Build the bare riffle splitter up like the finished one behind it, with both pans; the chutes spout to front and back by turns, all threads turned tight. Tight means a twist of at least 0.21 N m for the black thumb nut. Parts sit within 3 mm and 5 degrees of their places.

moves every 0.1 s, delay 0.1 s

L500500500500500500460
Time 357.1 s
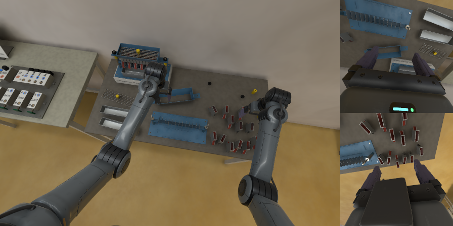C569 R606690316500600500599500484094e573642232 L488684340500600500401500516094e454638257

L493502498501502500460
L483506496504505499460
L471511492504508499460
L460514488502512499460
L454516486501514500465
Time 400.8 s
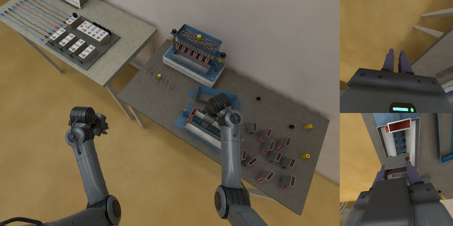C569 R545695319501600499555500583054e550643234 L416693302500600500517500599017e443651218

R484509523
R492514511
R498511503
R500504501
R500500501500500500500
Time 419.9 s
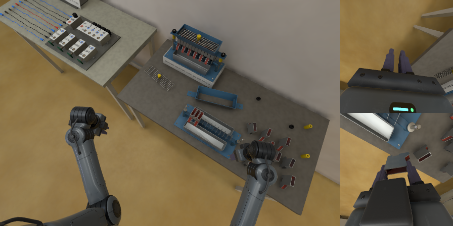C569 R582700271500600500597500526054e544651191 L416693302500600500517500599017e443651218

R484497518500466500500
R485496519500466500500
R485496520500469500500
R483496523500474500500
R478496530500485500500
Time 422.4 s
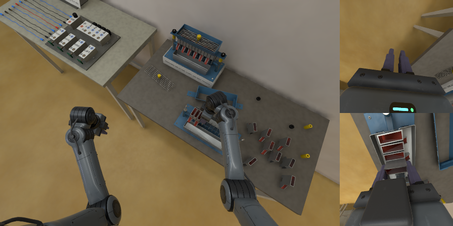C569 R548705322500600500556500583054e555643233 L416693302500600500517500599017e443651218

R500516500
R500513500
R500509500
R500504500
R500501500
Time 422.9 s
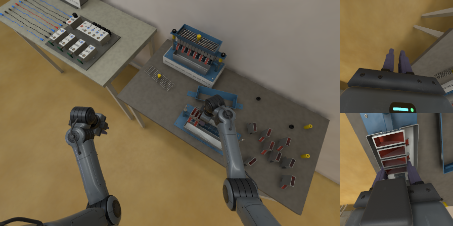C569 R548710322500600500556500583054e556643234 L416693302500600500517500599017e443651218

hold
hold
R500501500500500500510
hold
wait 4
R500493500
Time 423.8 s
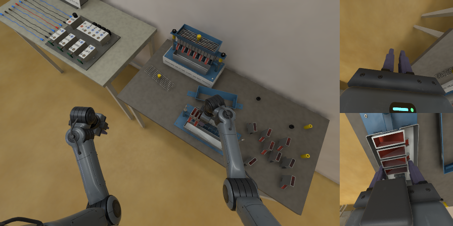C569 R548711322500600500556500583064e556643234 L416693302500600500517500599017e443651218

R500482500
R502475498500500500504
R508474494
R518481487499499500500
R529492479
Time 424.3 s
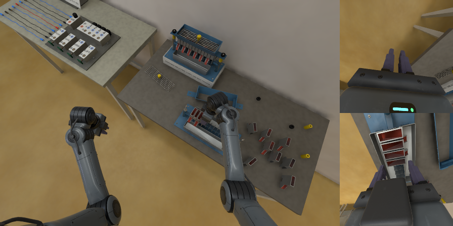C569 R551700320500600501556499583064e553645230 L415693302500600500517500599017e443651218

R537501473500499500500
R541504470500499500500
R543505469500499500500
R543505469500498500500
R543504469
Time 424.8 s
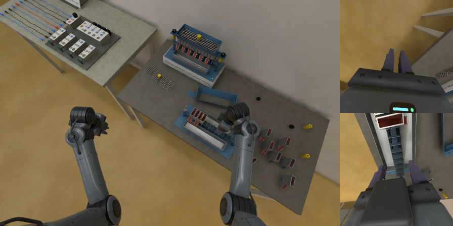C569 R570700306500600501554500584068e554648220 L416693302500600500517500599017e443651218

R543504469499499499500
R543504469499499499500
R543504469500499500500
R543504469500499500500
R542505469
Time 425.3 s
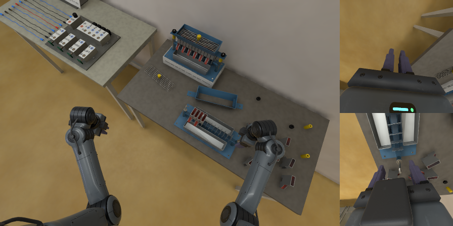C569 R596703287500600500552500586068e554650211 L416693302500600500517500599017e443651218

R543504470500499499500
R543504469500498500500
R543504469
R543503470500499499500
R544503469499499499500
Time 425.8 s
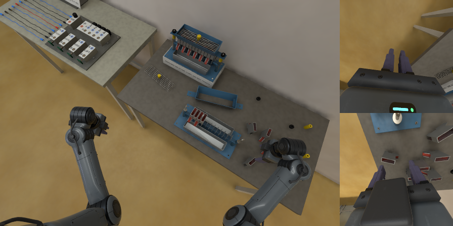C569 R617705271499600500550500587068e558650210 L416693302500600500517500599017e443651218

R543504468499499500500
R543504469500499500500
R543504469500499499500
R543504469500499499500
R543504469500499500500
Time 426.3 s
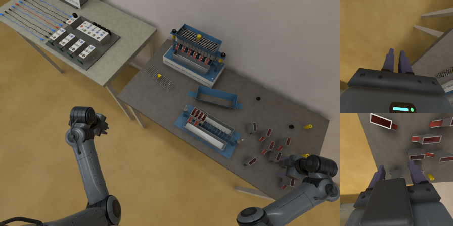C569 R644707252500600500547500588068e573649208 L416693302500600500517500599017e443651218

R540507472500499500500
R534514476
R523520482500499499500
R511522491
R503517497
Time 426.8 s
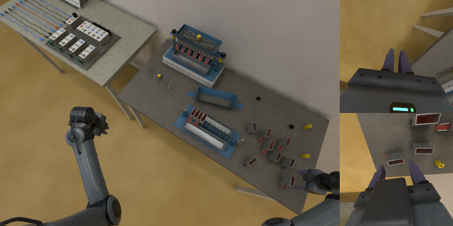C569 R661715239500600500546500589068e587644200 L416693302500600500517500599017e443651218

R501508500500500500500
hold
hold
R499500500
hold
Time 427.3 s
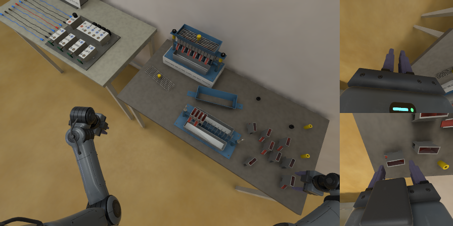C569 R662718239500600500546500589068e588644199 L416693302500600500517500599017e443651218

hold
hold
hold
R500511499
R500521499
R500523499
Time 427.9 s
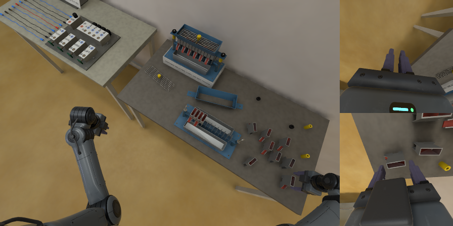C569 R662721239500600500546500589068e589644199 L416693302500600500517500599017e443651218

R500520500
R500512500
R500504500
hold
R500500500500500500481
hold
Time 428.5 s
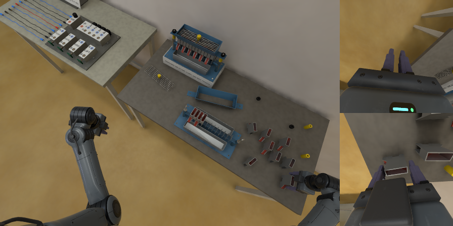C569 R662728239500600500546500589068e592642197 L416693302500600500517500599017e443651218

hold
hold
hold
hold
R500498500
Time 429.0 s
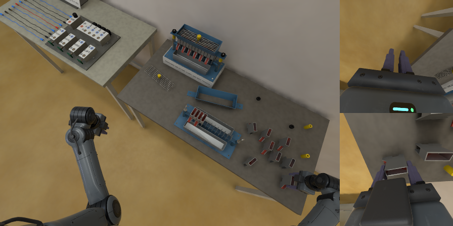C569 R662728239500600500546500589054e592642197 L416693302500600500517500599017e443651218

R498490500
R497479502
R489473509
R478472516
R468474523500501500500
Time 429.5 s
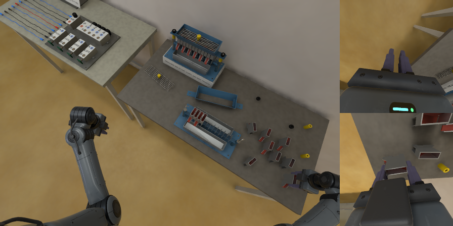C569 R658719241500600500546500589054e588644199 L416693302500600500517500599017e443651218

R464476527
R462477528499501501500
R462477528500501501500
R462477528500501500500
R462477528500501500500
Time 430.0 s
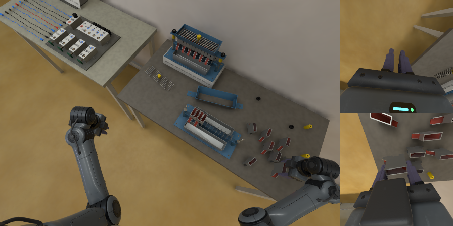C569 R636704257501600500548499588054e565649211 L416693302500600500517500599017e443651218

R462478528
R462477528500501501500
R462477528500502501500
R463477528
R463477527499501500500
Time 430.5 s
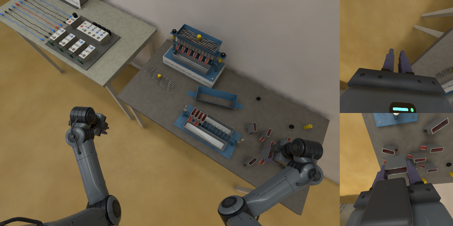C569 R615691273500600500550499587054e551649219 L415693302500600500517500599017e443651218

R463478527e485499503
R463481527501501500500e491501496
R464485526501501500500e494501495
R462492527500501501500e499501496
R460500529500501501500
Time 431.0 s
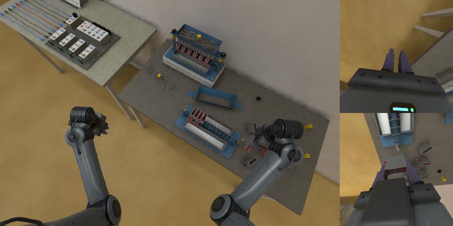C569 R595682288500600500552500586054e547648218 L416693302500600500517500599017e443651218

R459507530500501500500
R459512530500501500500
R460514529500502501500
R460514529
R460514530
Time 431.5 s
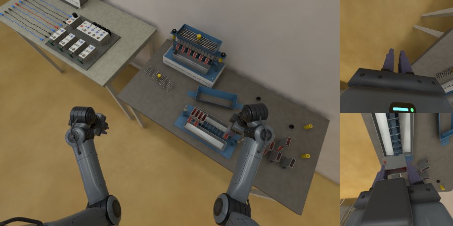C569 R572688304500600499554501584054e549648221 L416693302500600500517500599017e443651218

R460514530501501500500
R463514528
R467514524501501501500
R478515517
R490516509
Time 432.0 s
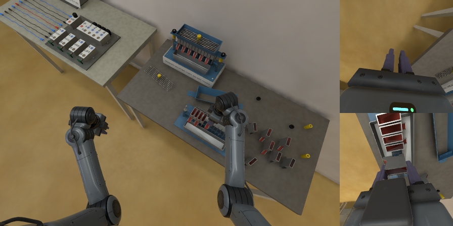C569 R553696318500600500555500583054e552645229 L415693302500600500517500599017e443651218

R498511503500500500500
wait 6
R500499501
hold
hold
hold
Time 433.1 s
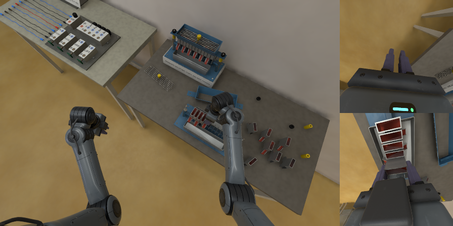C569 R553699319500600500555500583054e553645230 L416693302500600500517500599017e443651218

R500501500
R499502500
R499504500
R500507500
R500511500
R500515500
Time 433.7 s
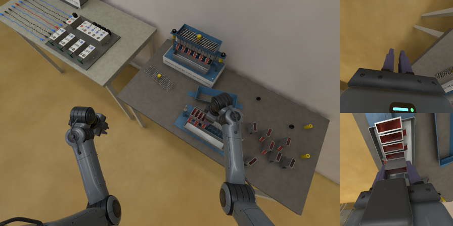C569 R553702319500600500555500583054e554645230 L416693302500600500517500599017e443651218

R500516500
R501516500
R500513500
R500509500
R500505500
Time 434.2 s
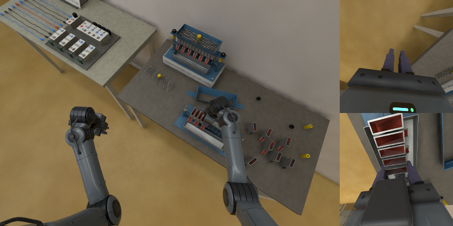C569 R553710319500600500555500583054e557644231 L416693302500600500517500599017e443651218

hold
hold
R500500500500501500510
hold
hold
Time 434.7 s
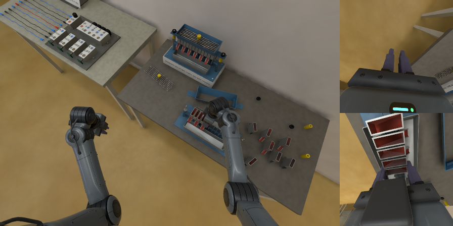C569 R553710319500600500556500583054e557644231 L416693302500600500517500599017e443651218

hold
hold
hold
R500494500
R500482500
R503474498500500500504
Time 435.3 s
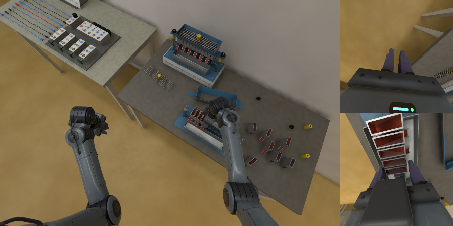C569 R553709319500600500556500583064e557644231 L416693302500600500517500599017e443651218

R508473494500501500500
R518482488500503500500
R530495480500505500500
R539504474499506500500
R543508470499506500500
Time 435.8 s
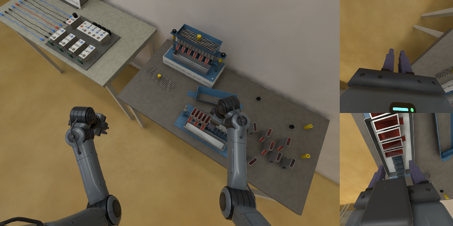C569 R561699314500600501560500580068e554647225 L415693302500600500517500599017e443651218

R544508469500506500500
R544508468500507499500
R543508467500507499500
R541507467500507500500
R539507465500507500500
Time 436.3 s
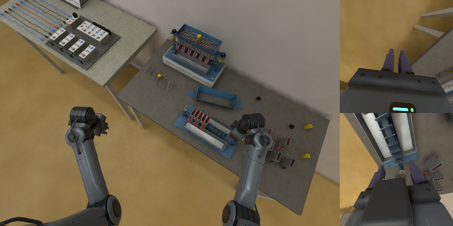C569 R585703296500600500569500572068e556650213 L416693302500600500517500599017e443651218

R538508463500507500500
R537508460499507500500
R534507459499507499500
R530511461500506499500
R525517465500505500500
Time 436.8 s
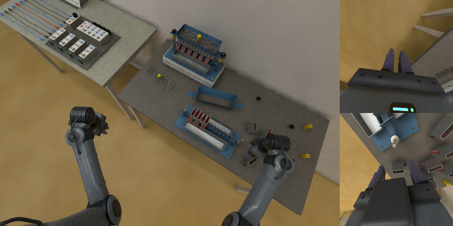C569 R607708273500600500579500561068e554651201 L416693302500600500517500599017e443651218

R518521475500504500500
R510522487
R504517495
R501508498
hold
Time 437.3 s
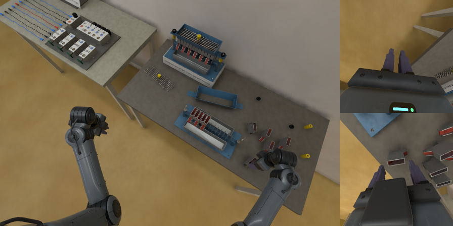C569 R614717263500600500582500558068e557651197 L416693302500600500517500599017e443651218

hold
hold
R500510501
R500520501
R500523499
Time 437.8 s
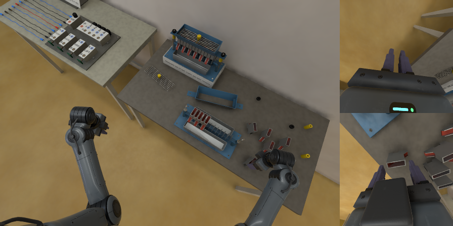C569 R614722263500600500582500558068e559651196 L416693302500600500517500599017e443651218

R500521500
R500513500
hold
hold
R500500500500501500481
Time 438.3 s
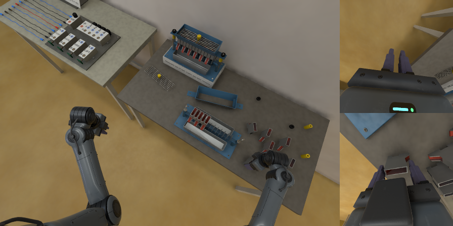C569 R614728263500600500582500558068e562651195 L416693302500600500517500599017e443651218

R500500500
R500500500500500500500
hold
hold
R499501499
R499499499
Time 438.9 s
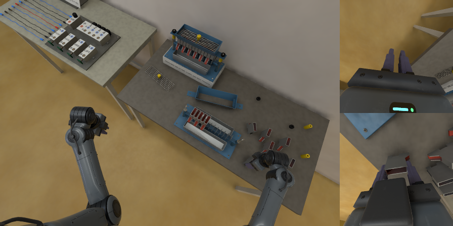C569 R614728263500600500582500557054e562651195 L416693302500600500517500599017e443651218

R498489500
R496477502500499500500
R485469505500498500500
R472466507500497500500
R465465509500496500500
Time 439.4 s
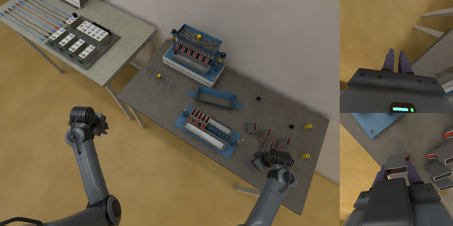C569 R611719264500600500581500558054e557651195 L416693302500600500517500599017e443651218

R464464511499495500500
R466463514499495500500
R468465517500495501500
R469477522500495501500
R468488527500494500500
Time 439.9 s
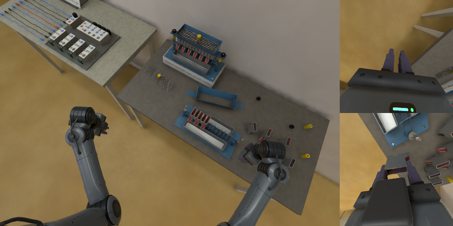C569 R590698272500600500575500566054e543651199 L415693302500600500517500599017e443651218

R467494533500493500500
R466496538500493500500
R466497542500493501500
R469497543500493501500
R470496544501493500500
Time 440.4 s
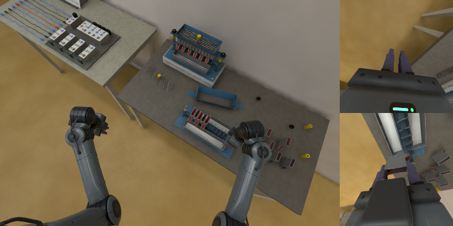C569 R574695290500600499567500574054e547650207 L416693302500600500517500599017e443651218

R472496544501493500500
R475499541500494500500
R480502535500494500500
R487509523
R493514511501498501500
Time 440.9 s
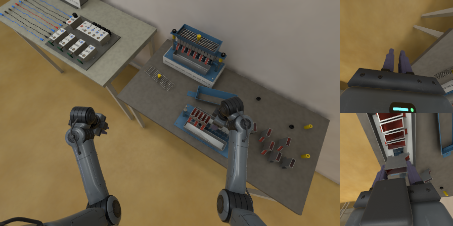C569 R559695313501600499557500582054e552646225 L415693302500600500517500599017e443651218

R498511503
hold
hold
hold
R499501500
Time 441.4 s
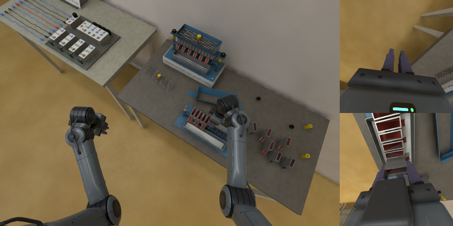C569 R558699316500600500556500583054e554646227 L416693302500600500517500599017e443651218

R499503501500501500500
R500505501
R500506500
R500510500
R500515500
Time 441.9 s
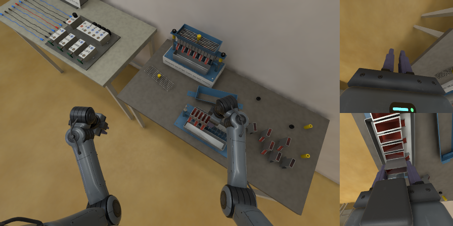C569 R557701316500600500556500583054e555646228 L416693302500600500517500599017e443651218

R500517500
R500516500
R500512500
R500509500
hold
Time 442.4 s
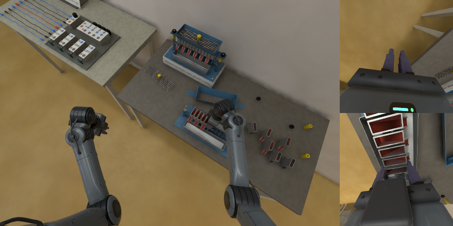C569 R557710316500600500556500583054e558645228 L416693302500600500517500599017e443651218

R500501500
hold
hold
R500500500500500500510
hold
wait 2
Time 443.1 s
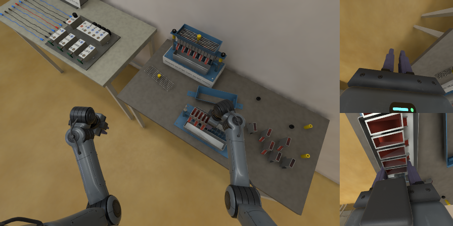C569 R557710316500600500556500583061e558645228 L416693302500600500517500599017e443651218

hold
hold
R500494500
R500482500
R504475499500500500504
R510473497
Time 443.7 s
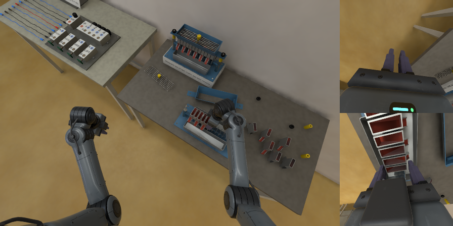C569 R558705316500600500556500583064e556646227 L415693302500600500517500599017e443651218

R522479492
R536488487
R546494484
R550495483499499500500
R551495483
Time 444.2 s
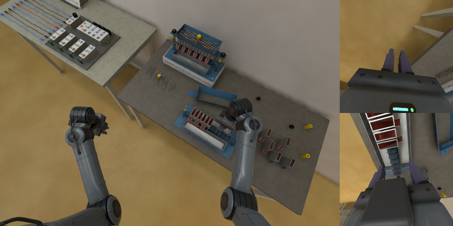C569 R575697310500600500556500583068e556647224 L416693302500600500517500599017e443651218

R551495483
R551496483500500499500
R551498483
R550502483
R548508484
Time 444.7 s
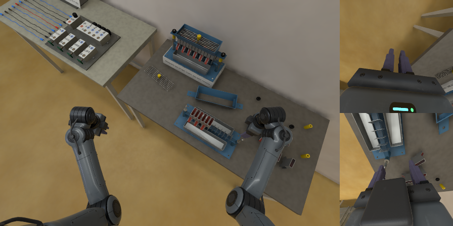C569 R603695300500600500555500583068e563646224 L416693302500600500517500599017e443651218

R546514484500499500500
R547518484
R548520484
R547520484
R544521485
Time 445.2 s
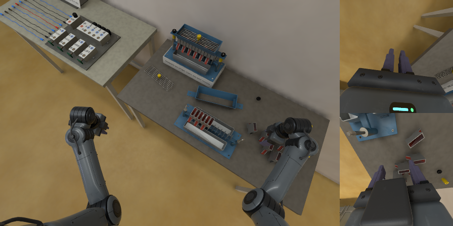C569 R630704291499600500555501584068e579644222 L416693302500600500517500599017e443651218

R540523486
R530524490
R516523495
R505518499
R500508500
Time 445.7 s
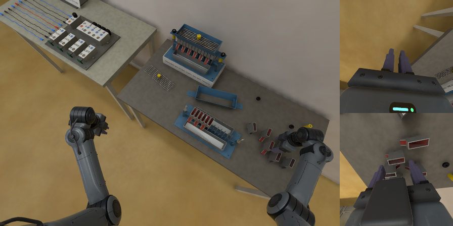C569 R645716285499600500555501584068e591639221 L416693302500600500517500599017e443651218

hold
hold
hold
R500511500
R500521500
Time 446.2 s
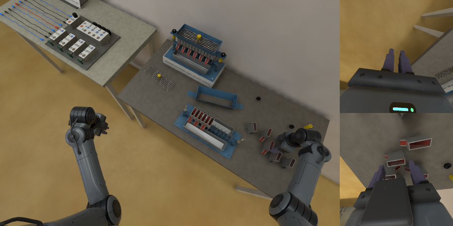C569 R646718286500600500555500584068e593638221 L416693302500600500517500599017e443651218

R500523499
R500520500
R500512500
hold
hold
